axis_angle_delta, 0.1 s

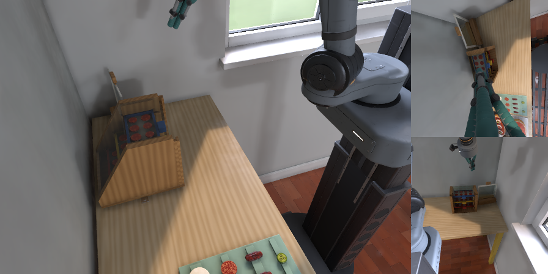R 503 -296 475, 43 -20 -88, -82 -50 -29, 2. Base. Camera 647 476 768, -21 -70 -68, -95 30 -2

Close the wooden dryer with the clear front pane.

position: 0.0 -0.1 0.0; rotation: 0.75 -0.42 0.51 0.2; gripper: 0.0
base: 0.0 -5.1 0.0
